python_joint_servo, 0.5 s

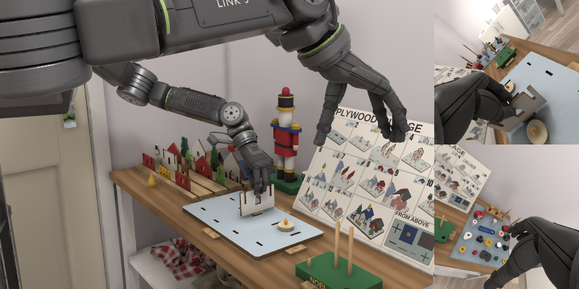R joints 66 84 -61 111 72 -63 29, 500 -401 1117, 0 0 -100, 100 0 0, 81, tips 13 -10 103, 18 89 104, 3 90 105, -11 90 102, -24 88 86. L joints 41 38 -62 80 86 -45 -52, 519 126 843, 6 -7 -100, -30 95 -8, 1, tips 12 -32 105, 20 -46 106, 5 -46 106, -9 -36 47, -18 -35 43. Torso joints 816. Base. Camera 203 -954 1280, 19 94 -27, 98 -21 -4
right.servo_j([1.154, 1.469, -1.063, 1.931, 1.265, -1.096, 0.511])
right.gripper.move(0.081)
right.move_thumb(0.013, -0.010, 0.103)
right.move_index(0.018, 0.089, 0.104)
right.move_middle(0.003, 0.090, 0.105)
right.move_ring(-0.011, 0.090, 0.102)
right.move_little(-0.024, 0.088, 0.086)
left.servo_j([0.713, 0.672, -1.087, 1.401, 1.497, -0.794, -0.912])
left.gripper.move(0.001)
left.move_thumb(0.012, -0.032, 0.105)
left.move_index(0.020, -0.046, 0.106)
left.move_middle(0.005, -0.046, 0.106)
left.move_ring(-0.009, -0.036, 0.047)
left.move_little(-0.018, -0.035, 0.043)
torso.move(0.816)
base.move(0.000, 0.000, 0.000)

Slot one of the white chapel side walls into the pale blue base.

left.servo_j([0.709, 0.655, -1.081, 1.362, 1.523, -0.803, -0.933])
left.gripper.move(0.000)
left.move_thumb(0.013, -0.048, 0.098)
left.move_index(0.019, -0.039, 0.103)
left.move_middle(0.004, -0.037, 0.102)
left.move_ring(-0.009, -0.035, 0.047)
